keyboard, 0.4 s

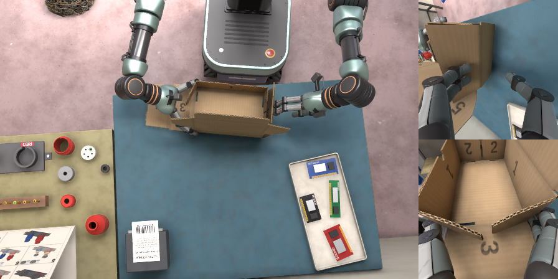R -41 1278 295, 79 60 -12, -14 0 -99, 126, tips 0 -85 139, 12 80 141, -12 79 143. L 229 1202 268, -60 80 -5, 80 60 -7, 61, tips 0 40 145, 12 -38 146, -12 -39 146. Base. Camera 2161, 0 99 15, 100 0 0

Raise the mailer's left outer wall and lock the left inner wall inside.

L> a39 r1 w3 i1 e1 l2 index 0 -1 0
